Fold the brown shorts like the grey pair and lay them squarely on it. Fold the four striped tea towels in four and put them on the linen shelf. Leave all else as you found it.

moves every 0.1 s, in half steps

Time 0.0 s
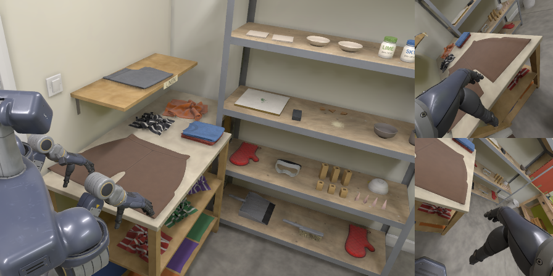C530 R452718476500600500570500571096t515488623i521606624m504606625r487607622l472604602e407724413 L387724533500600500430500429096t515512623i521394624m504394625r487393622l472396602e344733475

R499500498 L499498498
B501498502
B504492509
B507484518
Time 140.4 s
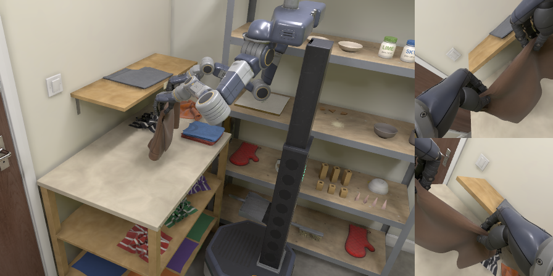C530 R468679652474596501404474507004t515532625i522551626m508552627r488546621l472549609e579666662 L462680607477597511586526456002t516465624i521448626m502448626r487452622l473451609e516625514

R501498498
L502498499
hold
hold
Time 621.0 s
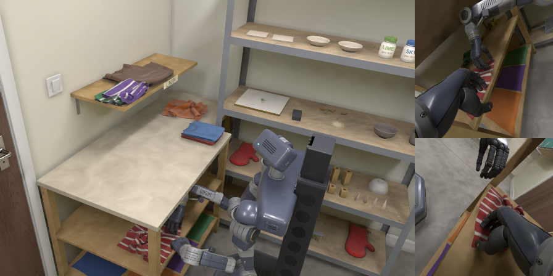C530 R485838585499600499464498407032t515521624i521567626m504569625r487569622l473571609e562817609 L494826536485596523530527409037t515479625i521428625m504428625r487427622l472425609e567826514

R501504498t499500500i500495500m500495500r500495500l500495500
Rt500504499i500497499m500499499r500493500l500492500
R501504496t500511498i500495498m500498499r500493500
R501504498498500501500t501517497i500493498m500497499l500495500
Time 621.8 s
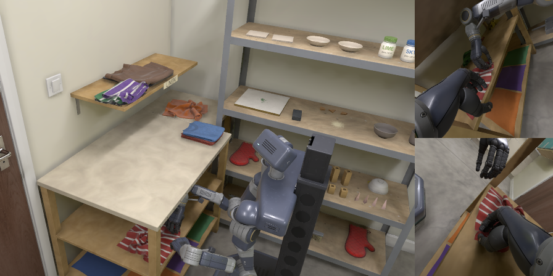C530 R485838584499600498464498407011t516535622i521558624m504563624r487561622l472563609e562817609 L494826536485596523530527409037t515479625i521428625m504428625r487427622l472425609e567826514

Rt500502500i500499500m500499500r500497500l500497500
Rt501508498i500496499m500496499r500495500l500495500
Rt500506499
Rt500501500i500499500m500498500r500498500
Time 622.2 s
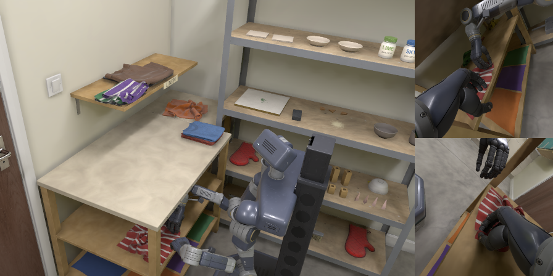C530 R485838584499600498464497407003t516540622i521556624m504560624r487557622l472559609e562817609 L494826535485596523530527409037t515479625i521428625m504428625r487427622l472425609e567826514

Ri500499500m500499500r500498500l500498500
Rt499497501
Rt499496502i500501501
Rr500499500
R501500502498500501500t500501500i500498500m500498500l500499500
R501502502t500505499i500496499m500497500r500498500l500498500
R501502502496500501500t500505498m500497500
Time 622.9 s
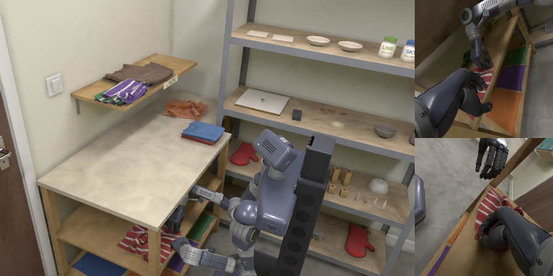C530 R485838584499600497464496407003t516539623i521555625m504559624r487554622l472556609e562817609 L494826536485596523530527409037t515479625i521428625m504428625r487427622l472425609e567826514

Ri500496499r500498500
R502502499498500501500t500505499i500496499m500498500l500499500
R502502499t500505499
Rr500499500
Rt500506498i500495498m500498499r500498500l501498500
hold
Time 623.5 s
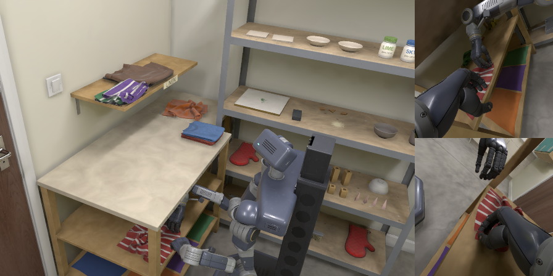C530 R485838584498600495464495407001t516540623i521554625m504556624r487552622l472554609e562817609 L494826536485596523530527409037t515479625i521428625m504428625r487427622l472425609e567826514

hold
hold
hold
R504496509498502501500 L501498502
R509488518498504501500i499495499 L501498504
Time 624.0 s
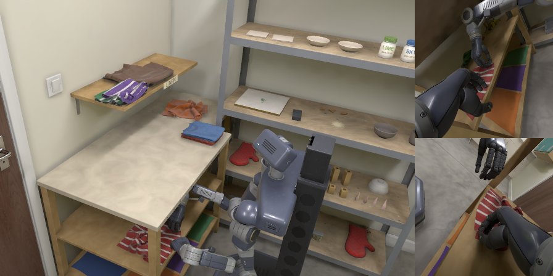C530 R486838585498600494463494407000t516540623i521554625m504556624r487551622l473553609e563817609 L494826536485596523530527409037t515479625i521428625m504428625r487427622l472425609e567826514

R512482530499508502500m500499500 L500500508
R514482538499510502500 L499500511500502500500
R516486543498512501500m500499500 L499500513498506499500
R516490545498512501500t501507498i500494498 L497500513498508499500
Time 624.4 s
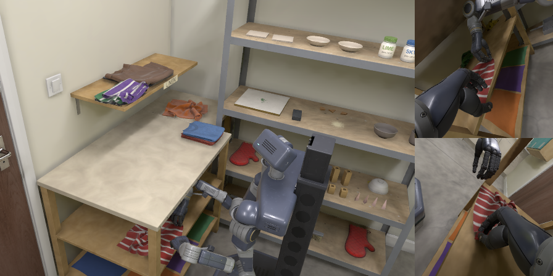C530 R489835594497600493456492411000t515540623i521554625m504555624r487551622l473553609e565819610 L494827538487597523528526407037t515479625i521428625m504428625r487427622l472425609e566826513

R515494548498512501500 L496502516498508499500
R517496547498510501500m500499500r500499500l500499500 L494502518498508499500
R517498547500510500500m500498500 L494502516498508499500
R517498547500510500500 L494502516499508498500
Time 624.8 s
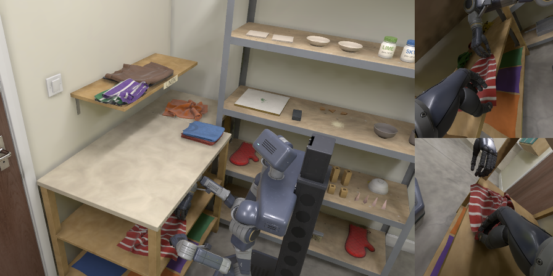C530 R492834604496600493449491415000t516540623i521554625m504555625r487550622l473552609e569820612 L492827542490597522523524405037t515479625i521428625m504428625r487427622l472425609e563827508

R518498547500510500500 L494502518499508498500
R518500547500510500500t501508498 L492504519498508499500
R517500547500510500500 L493504520498508499500
R516500543500508500500i499493498r500499500 L493502520498508499500
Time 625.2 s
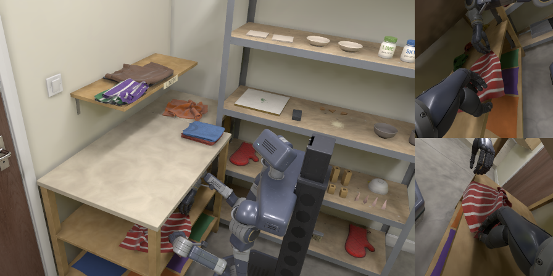C530 R496834615495600493442491419000t516540623i521555626m504554625r487550622l473552609e571821614 L491828546493598521517522404037t515479625i521428625m504428625r487427622l472425609e558827504

R514498536502506499500m500498499l500499500 L494502516498506501500
R511498526502504499500t501508497r500498500 L497500511
R505498513i500492497 L497500505500502500500
R503500503500502500500t501509497m500498499l500499500 L501500502
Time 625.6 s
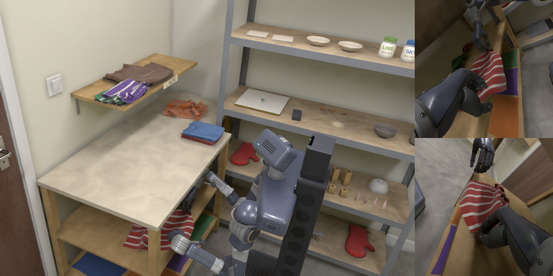C530 R498834620495600493440492420000t515540623i521554626m504554625r487549622l473551609e572821615 L490829548493598520514521403037t515479625i521428625m504428625r487427622l472425609e555827502

hold
L502498499
hold
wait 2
L499500504500494500500
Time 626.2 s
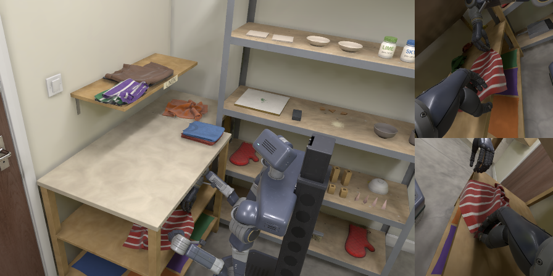C530 R498834620495600493440492421000t516540623i521554626m504554625r487548622l473550609e572821615 L490829548493598520514521403037t515479625i521428625m504428625r487427622l472425609e555827502

L497500511502486499500
L494498518502480499500
L493498520502474499500
L493500520502472501500
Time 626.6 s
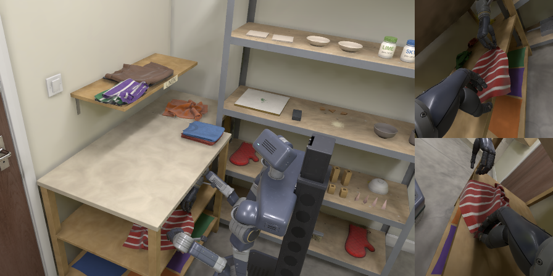C530 R498834620495600493440492421000t516540623i521554626m504554625r487548622l473550609e572821615 L488829552491598520529522407037t515479625i521428625m504428625r487427622l472425609e559827505

L493502520504472501500
L491502521504472501500
L491502521502472499500
L491502521502472499500
